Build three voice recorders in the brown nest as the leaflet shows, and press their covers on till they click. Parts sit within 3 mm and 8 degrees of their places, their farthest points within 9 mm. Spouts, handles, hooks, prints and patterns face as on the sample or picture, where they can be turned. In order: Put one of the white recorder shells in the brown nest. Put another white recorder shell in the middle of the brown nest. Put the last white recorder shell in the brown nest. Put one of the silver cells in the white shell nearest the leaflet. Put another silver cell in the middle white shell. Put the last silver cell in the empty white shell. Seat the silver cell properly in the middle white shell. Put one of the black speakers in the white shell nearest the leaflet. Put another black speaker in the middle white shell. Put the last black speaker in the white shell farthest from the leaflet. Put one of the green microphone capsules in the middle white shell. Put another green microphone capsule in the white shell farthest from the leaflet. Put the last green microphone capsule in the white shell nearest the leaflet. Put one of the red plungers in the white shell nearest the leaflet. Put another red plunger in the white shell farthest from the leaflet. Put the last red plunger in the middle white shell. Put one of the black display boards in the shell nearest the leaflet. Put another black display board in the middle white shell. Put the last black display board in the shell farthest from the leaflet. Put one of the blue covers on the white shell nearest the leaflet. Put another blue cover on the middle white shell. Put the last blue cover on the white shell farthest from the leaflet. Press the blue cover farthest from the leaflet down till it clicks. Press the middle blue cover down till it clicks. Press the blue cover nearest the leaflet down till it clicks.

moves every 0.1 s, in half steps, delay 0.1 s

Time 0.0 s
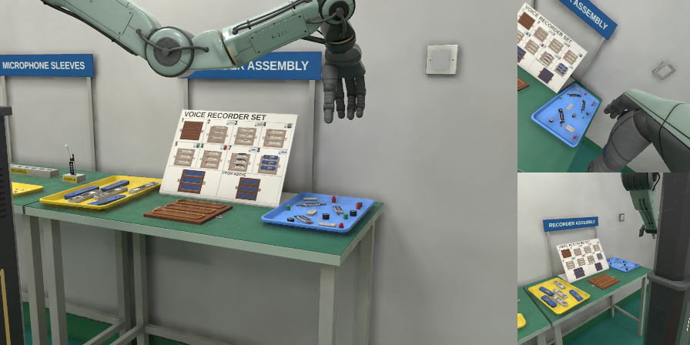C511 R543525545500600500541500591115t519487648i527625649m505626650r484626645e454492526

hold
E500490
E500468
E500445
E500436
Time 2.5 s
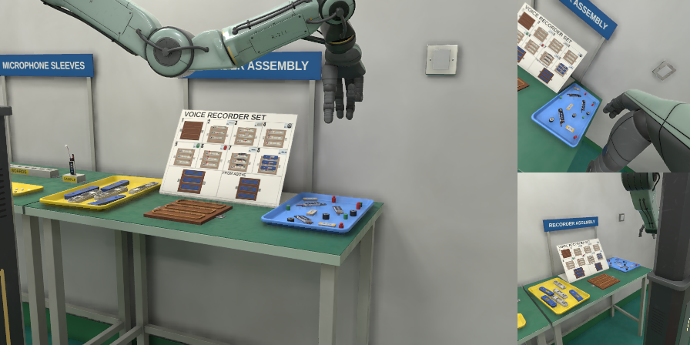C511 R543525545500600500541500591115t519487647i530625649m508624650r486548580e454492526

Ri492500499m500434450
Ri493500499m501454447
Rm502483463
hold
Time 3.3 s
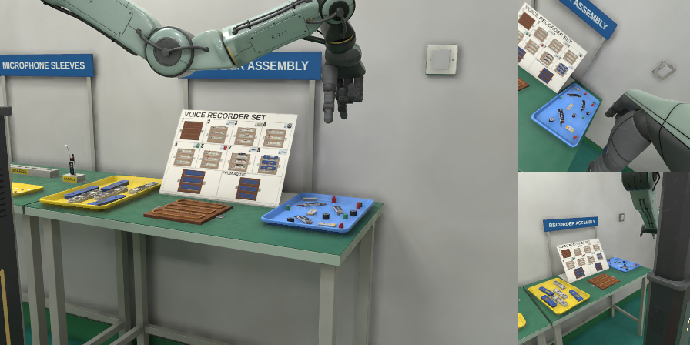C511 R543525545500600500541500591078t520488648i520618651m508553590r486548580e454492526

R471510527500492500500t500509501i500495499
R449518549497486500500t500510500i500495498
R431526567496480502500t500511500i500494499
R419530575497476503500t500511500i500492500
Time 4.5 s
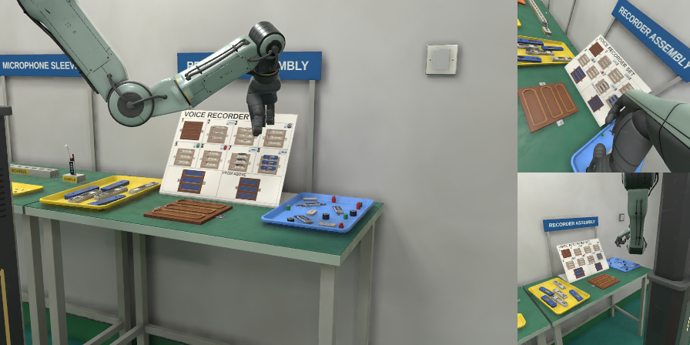C511 R494544586501600493494507600026t522525629i522587631m508553590r486548580e426520545

R404538567497472500500
R402540566496470502500
R401540565497470500500
R401540565499470502500t500503499i500497499m500500498r500500499
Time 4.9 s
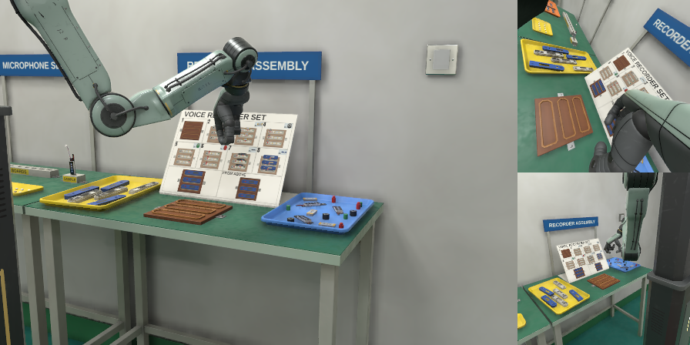C511 R473553601504599490472510595023t522527629i522584631m508553590r486548580e413526551

R401540562499472502500t500501500i500500499m500499500r500500499
R401540562497472500500t500501500i500498500
R399540561497470500500i500501500m500500501r500500501
R399540561498470499500t500501500r500500501
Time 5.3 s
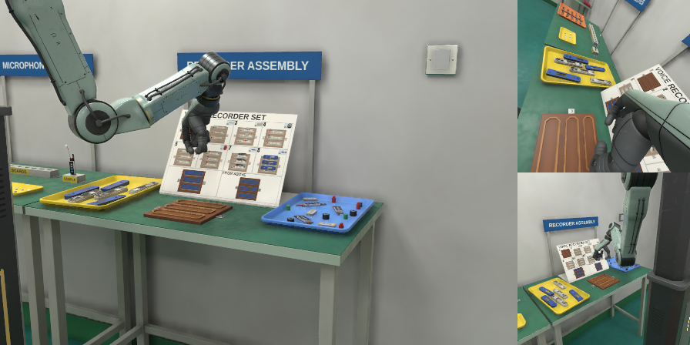C511 R451562615507599489451513586020t522528629i523583630m508552590r486548579e400531554

R400540559498470499500i500501500
R400540559498470499500
R401540562498470499500
R401540562498470499500
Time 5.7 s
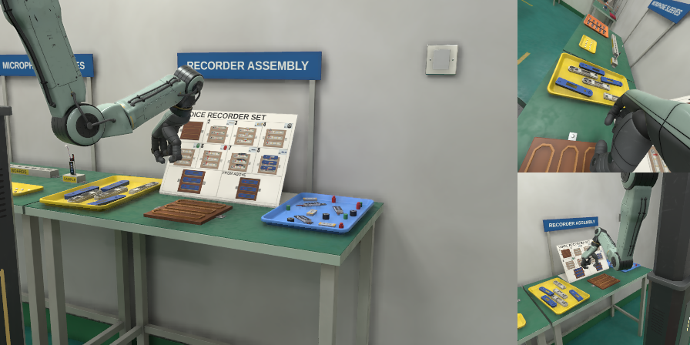C511 R428571628511599488433516572020t522529628i523583630m508552590r486548580e390533556

R401540562500470500500
R401540562500472500500
R401540562500472497500
R402538563500472497500
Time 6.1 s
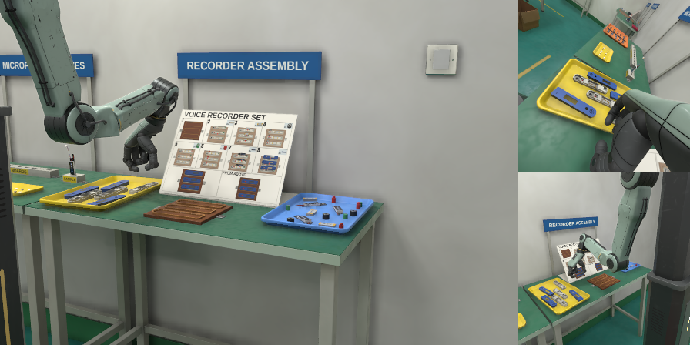C511 R409578640515598489420519557020t522529628i523583630m508552590r486548580e385533561

R410534560501474498500
R423530555502476501500
R447522539502484501500
R472514520502492501500
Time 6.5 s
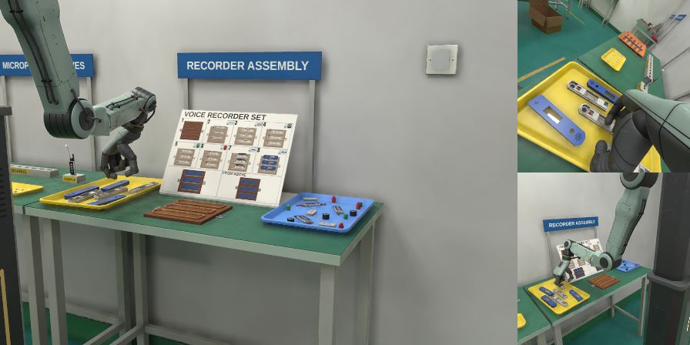C511 R388587654519598491410521537020t522529628i523583630m508553590r486548580e381531570

R489506509
hold
hold
hold
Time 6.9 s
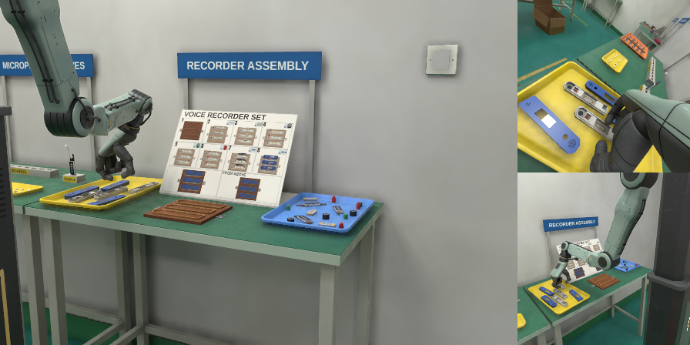C511 R385588656519598492409521536020t522529628i523583630m508553590r486548580e380530572

hold
R500502500
R500508500
R500518500
R500528500
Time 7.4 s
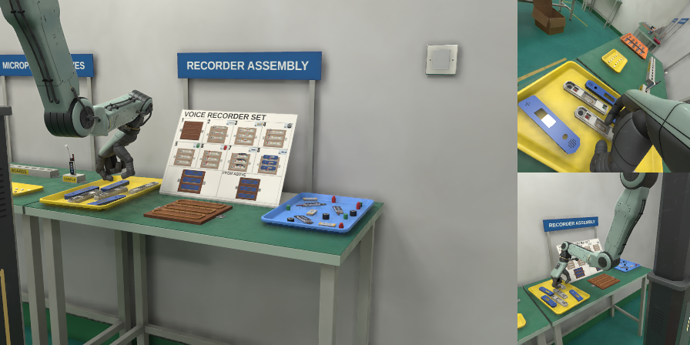C511 R385589656519598492409520536020t522529628i523583630m508553590r486548580e380530572

R498532499
R500528500
R501520498
R501512498501500498500
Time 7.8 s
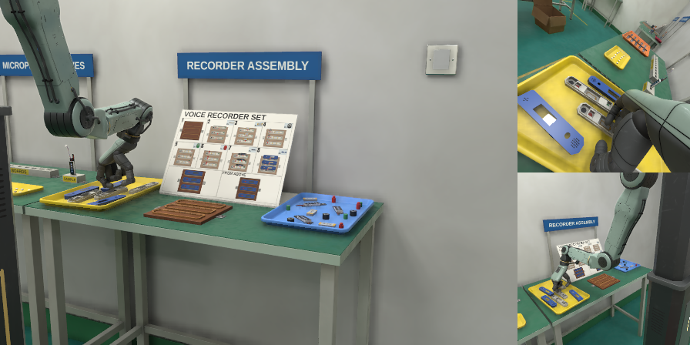C511 R385596656519598492409520536020t522529628i523583630m508553590r486548580e380530572

R505504497
R512500495
R526500491
R533500486
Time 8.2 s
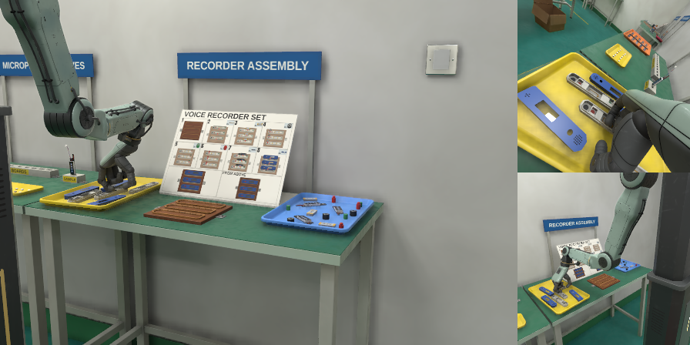C511 R387597655520598493409521536020t522529628i523583630m508553590r486548580e380530571

R528500490
R518498495
R508494497
R503488500
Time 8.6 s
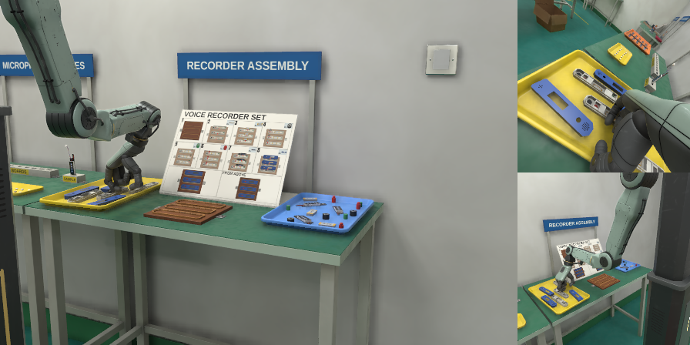C511 R393597653519598493409521536020t522529628i523583630m508553590r486548580e382530570

R500484500
R499484502500500503500
R492490506503500508500
R484494512505500515500
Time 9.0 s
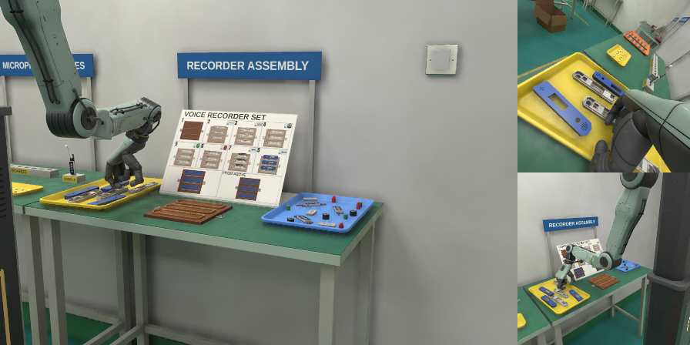C511 R393594653519598493409520536020t522529628i523583630m508553590r486548580e382530570

R476498516509498524500
R473500519510498528500
R481506513507500522500
R491508508505502512500
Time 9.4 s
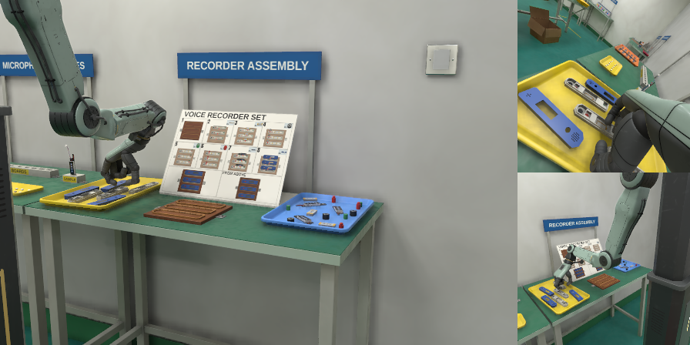C511 R387593657503600499407503536020t522529628i523583630m508553590r486548580e384530572

R496504505503500505500
hold
R500500500
hold
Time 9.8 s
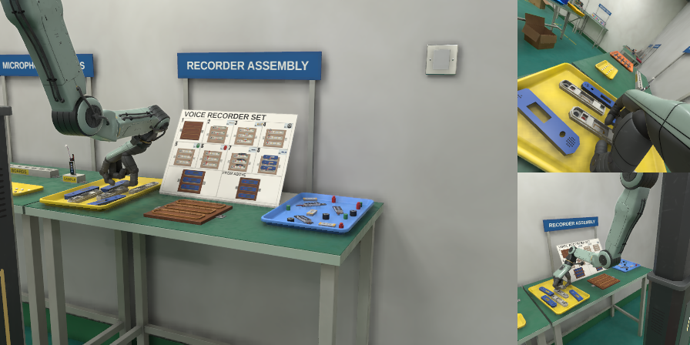C511 R386594658497600501407497536020t522529628i523583630m508553590r486548580e385529572

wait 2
R498500499500500497500
R500502497498500493500
R500502494493500486500
R498500493492500479500
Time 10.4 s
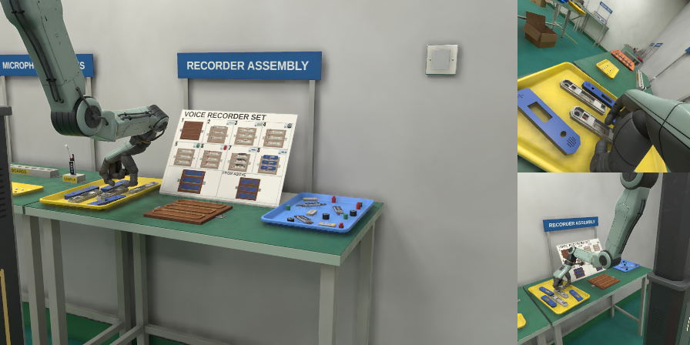C511 R386595657499600501407499536020t522529628i523583630m508553590r486548580e384530572

R498502493493500478500
R500504494492500479500
R500506494493500483500
R500506497498500490500
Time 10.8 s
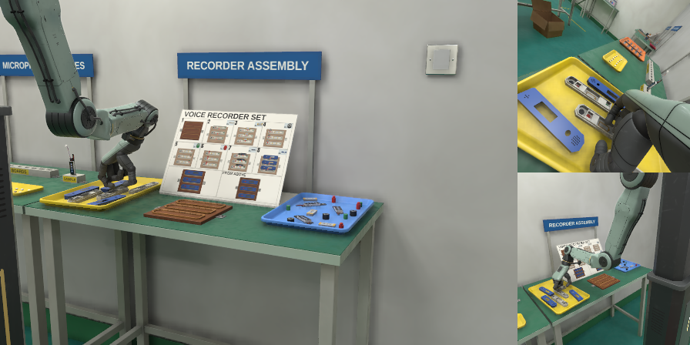C511 R386595656515599494408516535020t522529628i523583630m508553590r486548580e381530571

R500508497498500496500
R501508498
R500508500
R500508500
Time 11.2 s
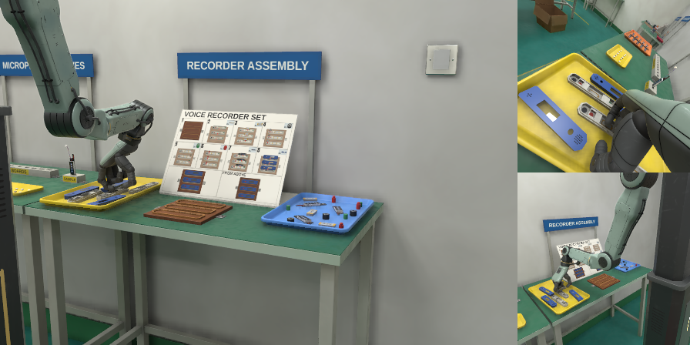C511 R386597655520598492409521535020t522529628i523583630m508553590r486548580e380530571

R506504500
R514502496
R524502491
R529502488
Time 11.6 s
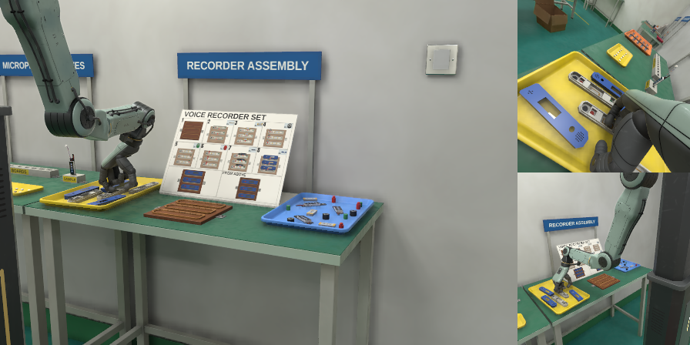C511 R388598655520598493409521535020t522529628i523583630m508553590r486548580e381530571

R526500491
R518500495i500501501
R508496497
R501490498
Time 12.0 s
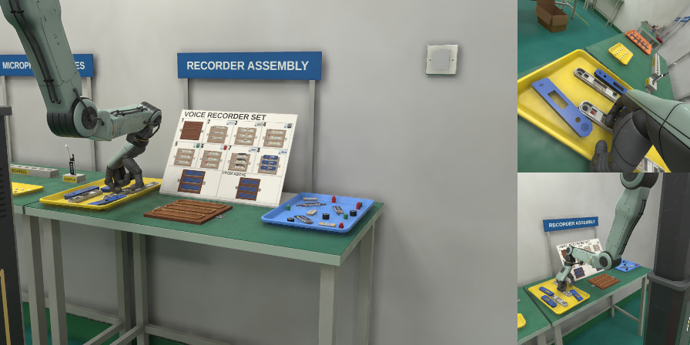C511 R393598653519598493409521535020t522529628i523584630m508553590r486548580e382530571

R500484500500500500500
R499482502502500501500i500499499
R490488505503500508500
R481494507505498518500
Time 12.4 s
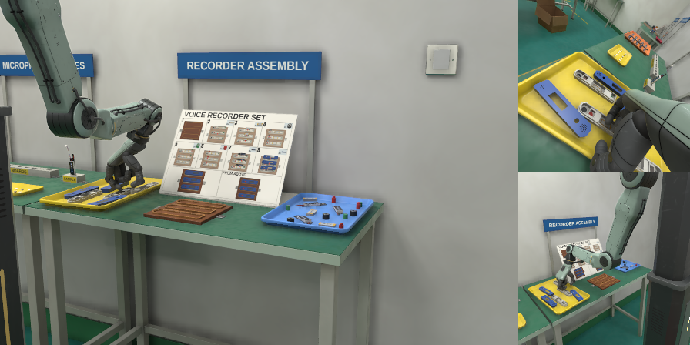C511 R393595653519598493409520535020t522529628i523584631m508553590r486548580e382530570

R474498512509496524500
R470502513510494528500
R478504510507496522500
R488506505504498511500
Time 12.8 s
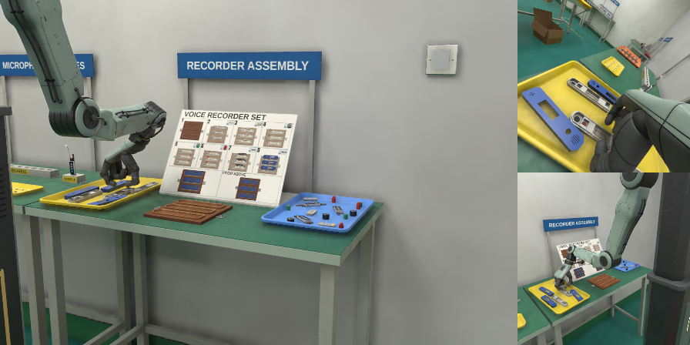C511 R387594655502600499406503533020t522529628i523584630m508553590r486548580e384530571

R493504502502500504500
R497502500
hold
hold
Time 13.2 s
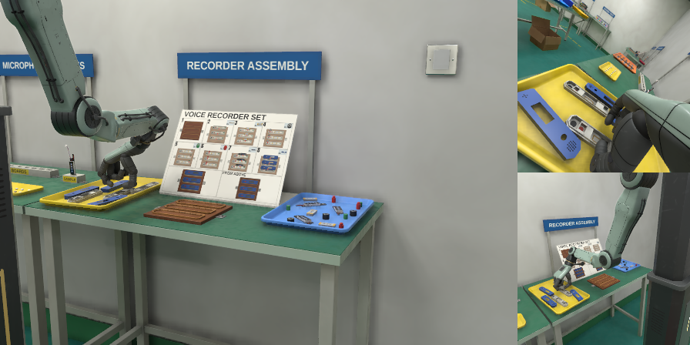C511 R385595656497600501405497532020t522529628i523584630m508553590r486548580e384530572

hold
R500502500
R500506500
R501510498502500501500
R501510498
R501510498
